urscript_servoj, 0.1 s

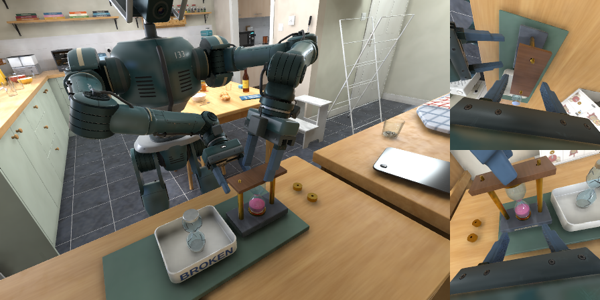R joints 86 -2 -113 105 -153 90 115, 452 86 66, 82 7 -56, 9 -100 0, 69. L joints 99 34 -97 86 -72 72 -34, 531 96 159, 5 -34 -94, 99 11 2, 66. Torso joints 425. Base. Camera 875 -125 437, -80 34 -49, 42 90 -7
servoj([1.5068, -0.0420, -1.9695, 1.8337, -2.6709, 1.5729, 2.0118]) # right
rq_move(96) # right
servoj([1.7220, 0.5946, -1.6855, 1.4930, -1.2642, 1.2523, -0.6005]) # left
rq_move(102) # left
set_torso([0.425])
set_base([0.000, 0.000, 0.0000])

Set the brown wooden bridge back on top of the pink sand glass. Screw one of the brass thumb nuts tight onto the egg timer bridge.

servoj([1.5066, -0.0434, -1.9693, 1.8324, -2.6702, 1.5732, 2.0113]) # right
servoj([1.8123, 0.6910, -1.6931, 1.6263, -1.3401, 1.2317, -0.3884]) # left
rq_move(116) # left
